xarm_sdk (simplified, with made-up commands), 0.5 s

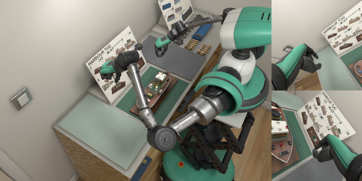R 477 -123 150, 4 3 -100, 79 62 5, 0, tips 16 36 124, 18 56 125, 6 45 62, -10 43 56, -22 42 51. L 473 354 365, -1 -1 -100, -100 0 1, 9, tips 15 -30 124, 15 -64 125, 6 -43 74, -10 -40 66, -22 -39 59. Base. Camera -7 900 1155, 35 -53 -77, -84 -55 0
right.set_servo_cartesian([476.8, -123.5, 149.8, 177.1, 0.2, 128.0])
right.set_gripper_position(0)
right.move_thumb(15.6, 36.3, 123.8)
right.move_index(18.0, 55.5, 125.3)
right.move_middle(6.4, 44.8, 62.5)
right.move_ring(-10.0, 43.1, 55.7)
right.move_little(-22.0, 42.0, 50.6)
left.set_servo_cartesian([472.5, 353.8, 364.8, 179.6, -0.4, -89.7])
left.set_gripper_position(80)
left.move_thumb(14.7, -29.7, 124.4)
left.move_index(15.1, -64.3, 125.4)
left.move_middle(6.4, -43.2, 74.2)
left.move_ring(-9.6, -40.3, 65.6)
left.move_little(-21.5, -39.1, 59.5)
base.move(0.0, 0.0, 0.0)

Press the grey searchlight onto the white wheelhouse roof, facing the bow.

right.set_servo_cartesian([413.0, -33.0, 165.0, 177.0, 0.0, 95.1])
right.set_gripper_position(3)
right.move_thumb(18.1, 52.3, 117.9)
right.move_index(19.4, 39.4, 118.3)
right.move_middle(6.4, 44.3, 62.7)
right.move_ring(-10.1, 43.3, 55.6)
right.move_little(-21.2, 41.2, 51.2)
left.set_servo_cartesian([472.7, 353.9, 364.7, 179.6, -0.4, -89.7])
left.set_gripper_position(83)
left.move_thumb(14.7, -29.2, 124.6)
left.move_index(15.1, -64.7, 125.4)
left.move_middle(6.3, -43.3, 74.4)
left.move_ring(-9.7, -40.5, 64.9)
left.move_little(-21.3, -39.1, 59.3)
